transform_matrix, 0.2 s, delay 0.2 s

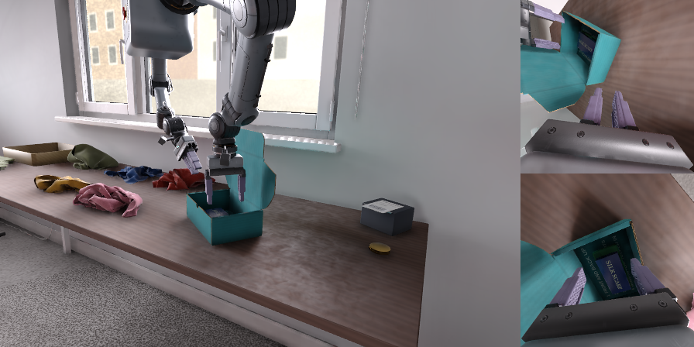R 134 -285 111, 3 1 -100, -99 14 -3, 82. L 124 25 132, 24 -68 -69, -21 66 -72, 22. Base. Camera -150 -1093 387, 42 88 -23, 90 -43 4
right matrix: -0.142 -0.989 0.031 0.134 -0.990 0.142 0.015 -0.285 -0.019 -0.029 -0.999 0.111; gripper: 0.082
left matrix: -0.946 -0.211 0.245 0.124 -0.323 0.659 -0.679 0.025 -0.018 -0.721 -0.692 0.132; gripper: 0.022
base: 0.000 0.000 0.000

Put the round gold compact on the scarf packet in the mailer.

right matrix: -0.449 -0.889 0.092 0.134 -0.891 0.453 0.030 -0.381 -0.068 -0.068 -0.995 0.111
left matrix: -0.946 -0.211 0.246 0.124 -0.324 0.660 -0.678 0.026 -0.019 -0.721 -0.693 0.132
